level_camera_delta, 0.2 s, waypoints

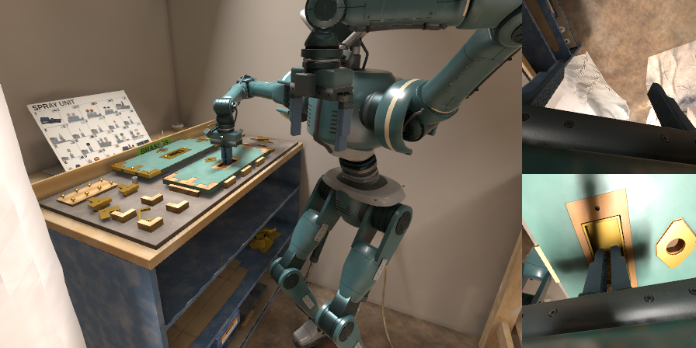R -129 412 1093, 0 100 0, -90 0 45, 7. L 102 159 560, 0 100 0, 55 0 -84, 110. Base. Camera 461, 0 39 92, 100 1 0

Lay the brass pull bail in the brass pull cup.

R498484496500500500501
